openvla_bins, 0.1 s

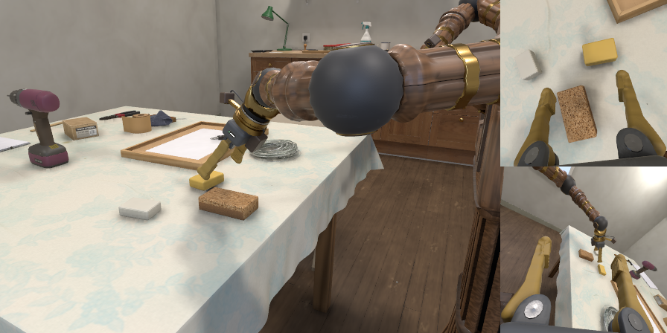R 323 -205 838, -67 33 -67, -72 -51 47, 100. L -61 -6 785, -49 65 58, 55 -29 78, 100. Camera 344, -2 -94 -34

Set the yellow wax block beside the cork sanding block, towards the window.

128 128 128 128 128 128 255 124 128 140 128 130 129 255
